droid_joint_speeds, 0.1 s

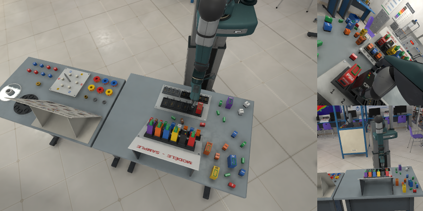R joints 15 64 131 -52 -7, 426 -90 95, -1 -7 -100, 98 -18 0, 32, tips 14 13 124, 16 76 125, 6 45 64. Torso joints 857. Base. Camera 1026 -186 1044, -51 -10 -86, -11 99 -5

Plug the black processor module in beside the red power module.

[0.01, 0.10, -0.06, -0.03, -0.01, 0.82, 0.009, 0.000, 0.000, 0.000, 0.000, 0.000, 0.000, 0.000, -0.009, 0.000, 0.000, 0.000, 0.00]
